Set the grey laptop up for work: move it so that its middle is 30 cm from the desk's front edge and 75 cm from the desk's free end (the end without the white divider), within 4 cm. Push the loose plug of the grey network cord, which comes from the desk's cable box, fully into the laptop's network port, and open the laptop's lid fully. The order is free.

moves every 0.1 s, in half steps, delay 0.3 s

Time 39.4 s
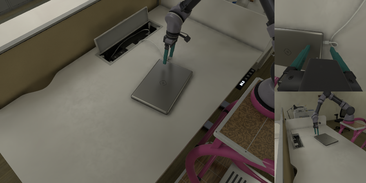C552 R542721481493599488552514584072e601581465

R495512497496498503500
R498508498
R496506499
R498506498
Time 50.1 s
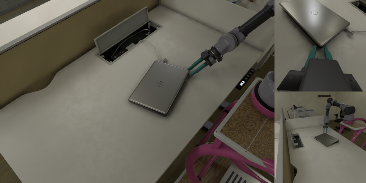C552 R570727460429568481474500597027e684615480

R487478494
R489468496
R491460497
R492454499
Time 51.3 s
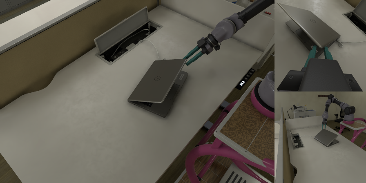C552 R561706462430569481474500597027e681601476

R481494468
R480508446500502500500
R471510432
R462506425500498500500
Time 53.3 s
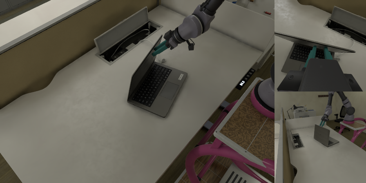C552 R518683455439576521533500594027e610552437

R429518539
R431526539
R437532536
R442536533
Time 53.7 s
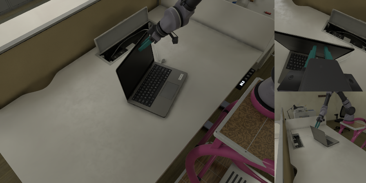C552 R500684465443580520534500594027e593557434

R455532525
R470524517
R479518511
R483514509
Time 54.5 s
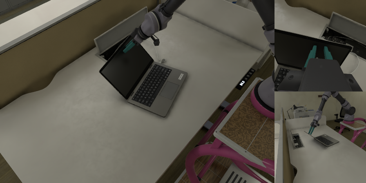C552 R484695475443580520534500594027e579571440

R517478489500500500503
R528464482500500500503
R537454476500500500513
R541438476
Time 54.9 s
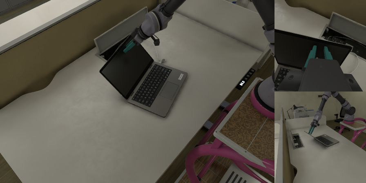C552 R485693474443580521534500594027e581569439

R539428476500500500524
R533424479
R528432482500498498507
R520448487
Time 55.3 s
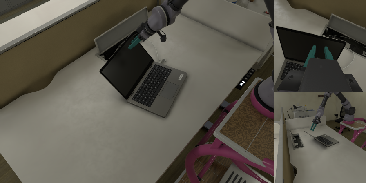C552 R492684470443580521534500594042e587562435

R513464490
R507480495
hold
hold
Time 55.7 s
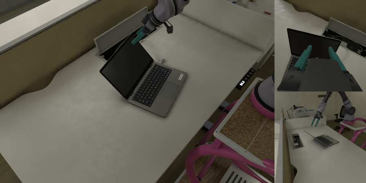C552 R497670467443580520533500594060e597551425

hold
hold
hold
hold
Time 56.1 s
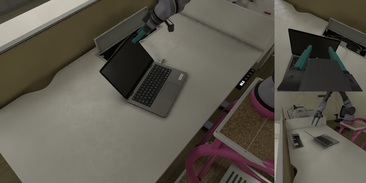C552 R498669467444580520533500594060e597551425

hold
hold
hold
hold
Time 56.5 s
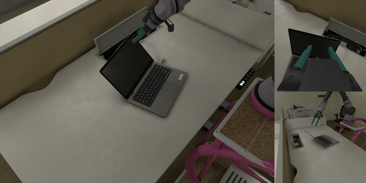C552 R498670467444580520533500594060e597551425

hold
hold
hold
hold
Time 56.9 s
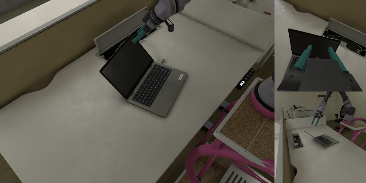C552 R498670467444580520533500594060e597551425

done
